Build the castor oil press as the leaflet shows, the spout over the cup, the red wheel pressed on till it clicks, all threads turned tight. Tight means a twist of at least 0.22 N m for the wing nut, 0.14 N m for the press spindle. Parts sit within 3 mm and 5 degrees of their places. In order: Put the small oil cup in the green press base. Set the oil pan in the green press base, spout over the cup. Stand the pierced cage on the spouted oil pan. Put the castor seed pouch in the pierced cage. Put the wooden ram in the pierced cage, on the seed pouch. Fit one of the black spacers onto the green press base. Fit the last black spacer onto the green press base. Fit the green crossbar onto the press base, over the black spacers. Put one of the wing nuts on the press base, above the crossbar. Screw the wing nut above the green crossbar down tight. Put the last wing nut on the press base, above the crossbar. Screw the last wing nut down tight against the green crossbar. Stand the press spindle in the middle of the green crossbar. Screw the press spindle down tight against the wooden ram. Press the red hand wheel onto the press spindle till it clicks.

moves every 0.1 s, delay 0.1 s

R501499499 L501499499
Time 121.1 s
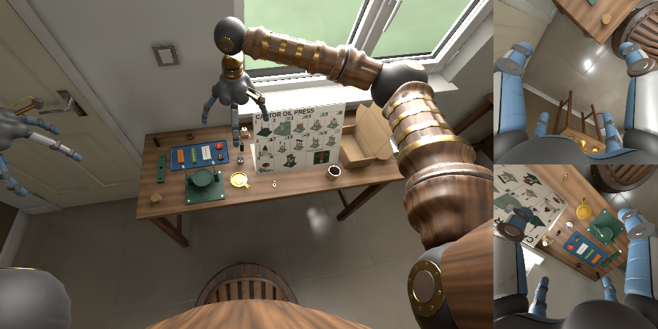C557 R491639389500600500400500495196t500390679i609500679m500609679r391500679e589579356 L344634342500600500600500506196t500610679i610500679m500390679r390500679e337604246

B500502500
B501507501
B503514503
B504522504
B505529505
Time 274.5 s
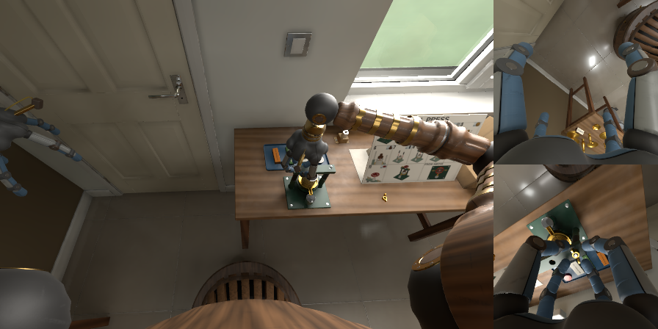C557 R550668357500600499467501594040t500470679i530500679m500530679r470500679e645597315 L343634342500600500600500506196t500610679i610500679m500390679r390500679e337604247

R504486499t500501499i499500499m500499499r501500499
R509474498500499500500t500506498i492500497m500492497r508500497e507483500
R524474495500498500500t500502499i498500499m500498499r502500499
R540482493500497500500t500505498i492500497m500492497r508500497
R551490492500497500500t500498501i503500502m500503502r497500502
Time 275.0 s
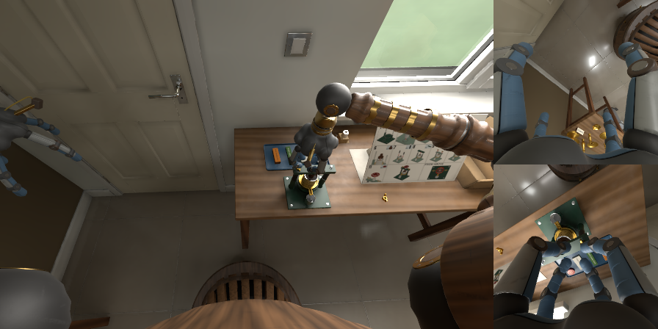C557 R560658356500600500464500593032t500474677i525500677m500525677r475500677e653590308 L343633342500600500600500506196t500610679i610500679m500390679r390500679e337604246

R555496491500497500500e528488455
R555500492500497500500t500497502e525488454
R554503492500497500500e521491454
R554505492500497500500e517493455
R554506492500497499500e515491457
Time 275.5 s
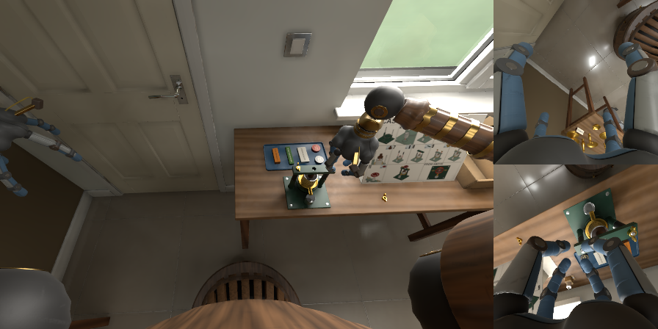C557 R589659352499600500458500591037t500472679i528500679m500528679r472500679e666585281 L343634342500600500600500506196t500610679i610500679m500390679r390500679e337604247

R554507491500497499500
R553507491500497500500
R553509492500497500500
R553511492500497499500
R552513492500497499500e503496471
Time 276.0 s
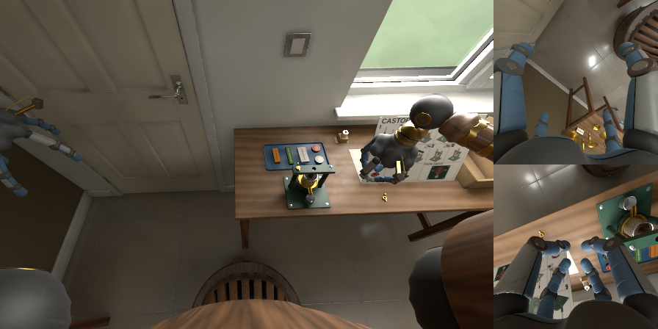C557 R618664348500600500453500588037t500472679i528500679m500528679r472500679e671583259 L343633342500600500600500506196t500610679i610500679m500390679r390500679e336604247

R551516492500497499500e502496474
R548520492500497499500e500502479
R544525493500497500500e499506482
R535529494501497500500e498509488
R526530495501497499500
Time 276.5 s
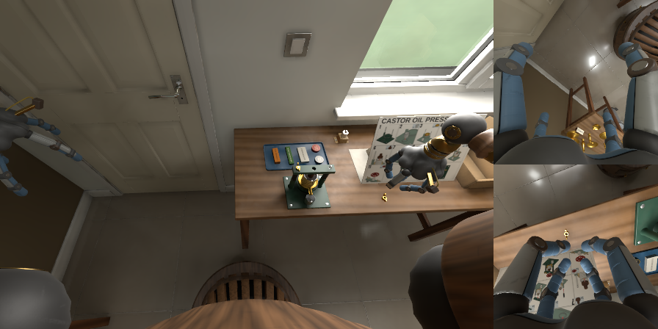C557 R643676345499600499447500585037t500472679i528500679m500528679r472500679e671584247 L343633343500600500600500506196t500610679i610500679m500390679r390500679e336604247

R515529497
R506526499500499499500
R501521499
R500515499
R500508499
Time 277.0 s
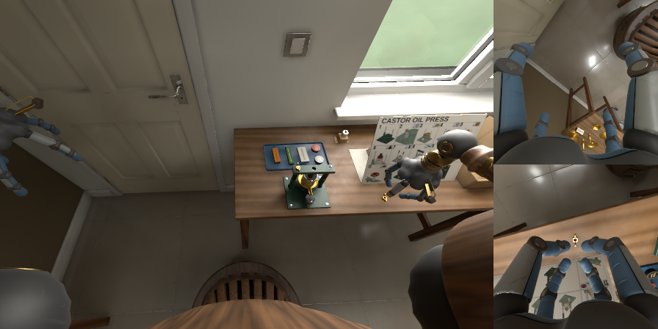C557 R647689344500600499445500584037t500472679i528500679m500528679r472500679e669591246 L343633343500600500600500506196t500610679i610500679m500390679r390500679e336604247

hold
hold
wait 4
R499499499
hold
hold
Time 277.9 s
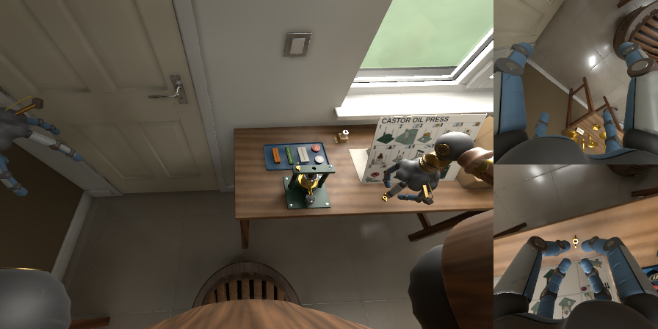C557 R647690344500600500446500584037t500472679i528500679m500528679r472500679e669591247 L343633343500600500600500506196t500610679i610500679m500390679r390500679e336604247

hold
R500511499
R500522499
R500526500501500500500
R500524500e496512503
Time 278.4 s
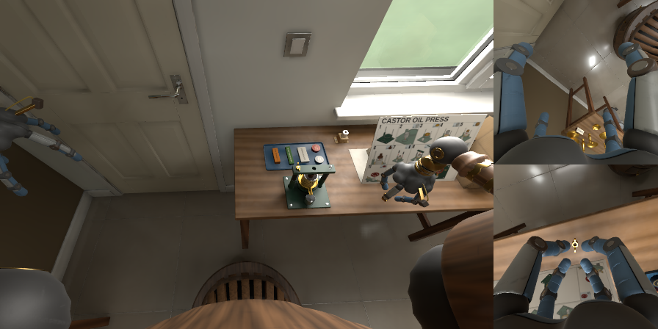C557 R647698344500600500446500584037t500472679i528500679m500528679r472500679e668596247 L343633343500600500600500506196t500610679i610500679m500390679r390500679e336604247

R500521499e497509504
R500518499
R500515499
R500510499
R500505499
